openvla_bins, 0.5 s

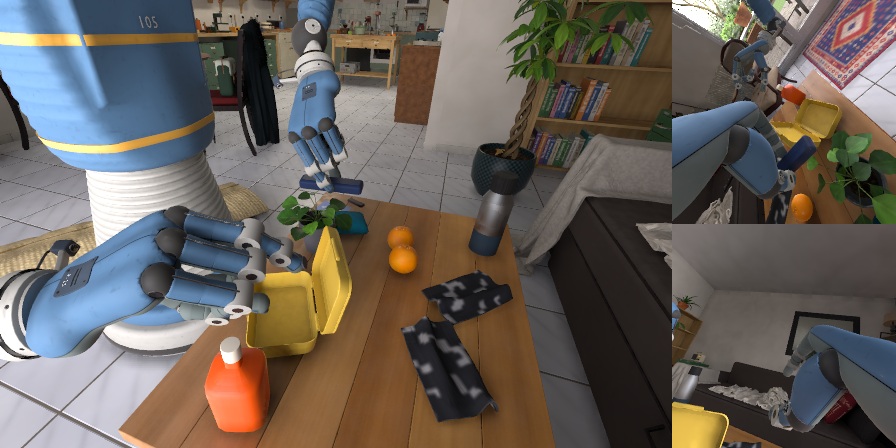R -84 72 393, 82 28 50, 55 -63 -55, 43, tips 26 27 198, 26 123 200, 11 70 120, -18 65 106. L -11 -111 736, 38 81 45, 23 -55 80, 17, tips 28 -47 197, 28 -107 200, 11 -72 101, -19 -69 90. Camera 971, 2 -85 -53

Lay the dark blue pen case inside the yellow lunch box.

128 128 128 128 128 128 72 128 128 128 128 128 128 128 128 128 128 128 128 76 172 76 129 178 172 2 128 128 128 128 128 128 128 128 128 128 128 128
